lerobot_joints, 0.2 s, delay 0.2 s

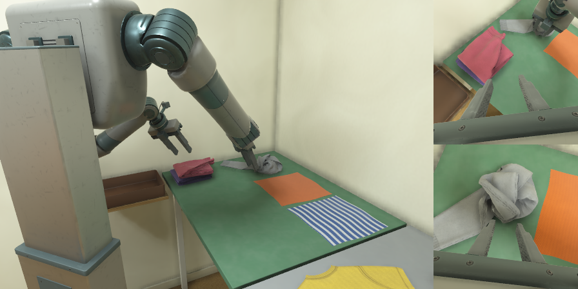R joints 42 15 -45 57 14 -74 70, 762 -264 827, 33 -26 -91, -62 -78 0, 47. L joints 17 11 -54 126 0 -98 62, 482 -24 981, 54 -21 -82, 0 -97 25, 58. Torso joints 909. Base. Camera -560 -602 1414, 88 35 -33, 36 -93 -3
{"right_j1.pos": 41.7, "right_j2.pos": 14.7, "right_j3.pos": -45.2, "right_j4.pos": 57.3, "right_j5.pos": 14.0, "right_j6.pos": -73.9, "right_j7.pos": 69.6, "right_grip.pos": 37, "left_j1.pos": 17.0, "left_j2.pos": 10.9, "left_j3.pos": -54.1, "left_j4.pos": 126.4, "left_j5.pos": 0.0, "left_j6.pos": -98.1, "left_j7.pos": 61.9, "left_grip.pos": 46, "t1.pos": 909.3, "forward.pos": 0.0, "left.pos": 0.0, "turn_left.pos": 0.0}

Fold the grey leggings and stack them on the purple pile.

{"right_j1.pos": 43.3, "right_j2.pos": 13.0, "right_j3.pos": -44.0, "right_j4.pos": 51.0, "right_j5.pos": 15.9, "right_j6.pos": -71.7, "right_j7.pos": 68.5, "right_grip.pos": 37, "left_j1.pos": 17.0, "left_j2.pos": 11.0, "left_j3.pos": -54.1, "left_j4.pos": 126.4, "left_j5.pos": 0.0, "left_j6.pos": -98.0, "left_j7.pos": 61.9, "left_grip.pos": 46, "t1.pos": 909.2, "forward.pos": 0.0, "left.pos": 0.1, "turn_left.pos": 0.0}
